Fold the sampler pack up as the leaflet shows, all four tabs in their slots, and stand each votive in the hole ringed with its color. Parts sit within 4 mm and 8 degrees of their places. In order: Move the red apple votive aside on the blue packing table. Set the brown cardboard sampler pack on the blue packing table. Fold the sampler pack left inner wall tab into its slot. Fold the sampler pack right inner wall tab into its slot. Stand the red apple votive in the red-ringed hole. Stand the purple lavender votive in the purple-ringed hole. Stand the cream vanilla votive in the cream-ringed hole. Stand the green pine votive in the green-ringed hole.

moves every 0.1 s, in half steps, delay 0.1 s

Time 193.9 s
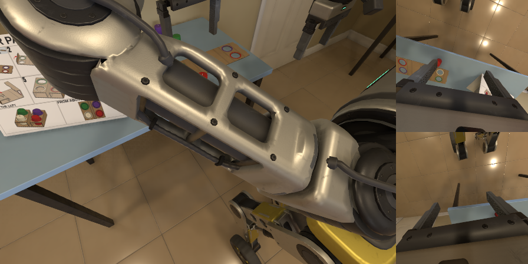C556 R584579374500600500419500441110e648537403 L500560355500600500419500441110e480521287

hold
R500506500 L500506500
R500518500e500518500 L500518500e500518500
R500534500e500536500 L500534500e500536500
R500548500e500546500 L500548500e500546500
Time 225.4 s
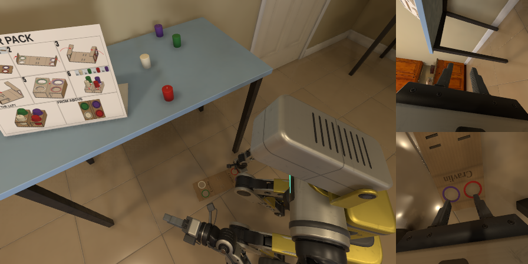C556 R570820379500600500463500593053e603700377 L472681280407515534514599495041e563700208

hold
hold
hold
R500506500e499506502 L500506500e500506500
R500520500e499520502 L500520500e500520500
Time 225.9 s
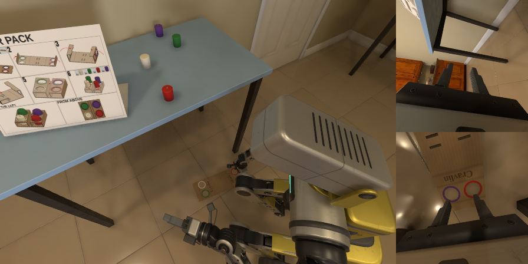C556 R571820379500600500463500593053e603701377 L472681280407515534514599495041e563701208

R500536500e498536501 L500536500e500536500
R500544500e498544499 L500544500e502544501
R500542500e500544500 L500544500e500544500
R498532501e505536503 L500532500e498536499
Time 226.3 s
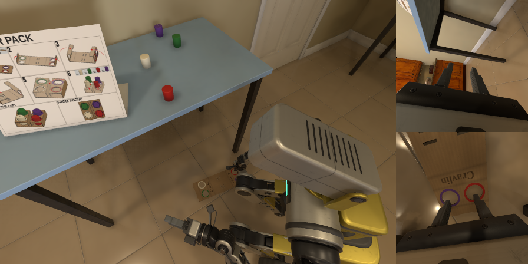C556 R571829379500600500463500593053e603709377 L472690280407515534514599495041e564709208

R500516500e505518503 L500516500e496520499
Le500504500
hold
hold
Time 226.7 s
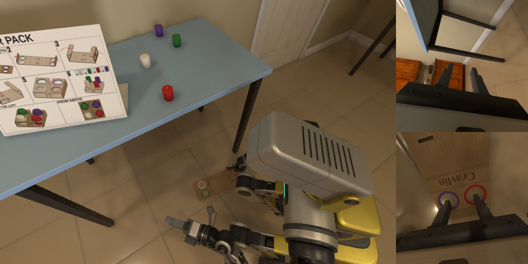C556 R571831379500600500463500593053e603711378 L472692280407515534514599495041e563711208

hold
R500510500500500500493
R500518500500500500491
R499518498
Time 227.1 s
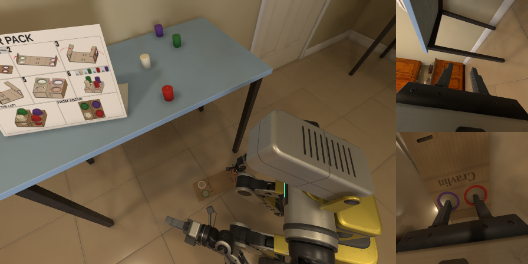C556 R571833379500600500463500593044e601712376 L472692280407515534514599495041e563711208

R502514499
R500510500
R500508500
hold
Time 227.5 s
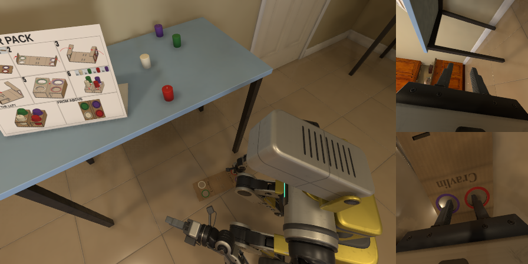C556 R571835379500600500463500593044e598713373 L472692280407515534514599495041e563711208

hold
R500504500500500500487
hold
hold
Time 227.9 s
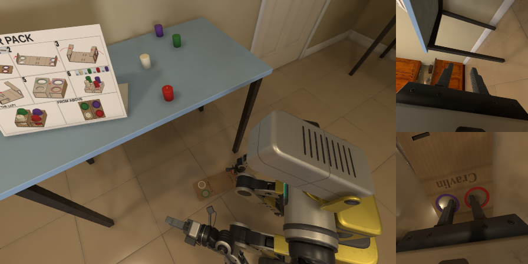C556 R570835379500600500463500593031e598713373 L472692280407515534514599495041e563711208

hold
R501504498500500500490
hold
R499500498 L500500500
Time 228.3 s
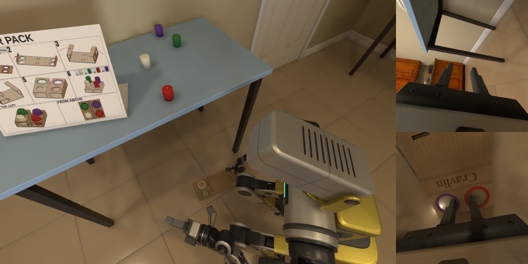C556 R571835379500600500463500593028e598713374 L472692280407515534514599495041e563711208

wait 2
R500500500
hold
R500498500
R500494500
R500488500
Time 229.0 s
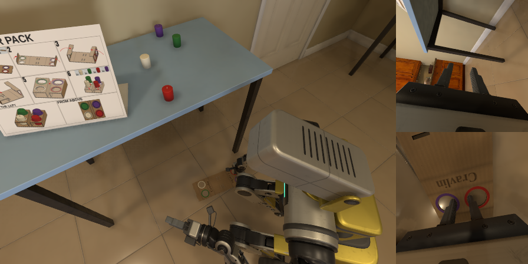C556 R570834379500600500463500593028e599713374 L472692280407515534514599495041e563711208

R502482499
R500478500e531492515
R500472500e536492511
R500472500e537492509
